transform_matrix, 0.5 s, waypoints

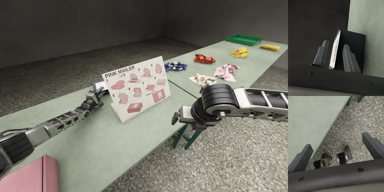R 346 -182 163, 28 -4 -96, -14 -99 0, 106. L 668 297 77, 96 -27 0, 0 0 -100, 30. Base. Head 0 43. Camera 123 0 530, 73 0 -68, 0 -100 0
right matrix: 0.951 -0.141 0.275 0.346 -0.137 -0.990 -0.036 -0.182 0.277 -0.003 -0.961 0.163; gripper: 0.106
left matrix: -0.271 0.003 0.963 0.668 -0.963 0.001 -0.271 0.297 -0.001 -1.000 0.002 0.077; gripper: 0.030
base: 0.000 0.000 0.000
head: 0.000 0.751

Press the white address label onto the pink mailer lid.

left matrix: -0.269 0.000 0.963 0.669 -0.963 0.001 -0.269 0.298 -0.002 -1.000 0.000 0.078; gripper: 0.002
head: 0.001 0.749
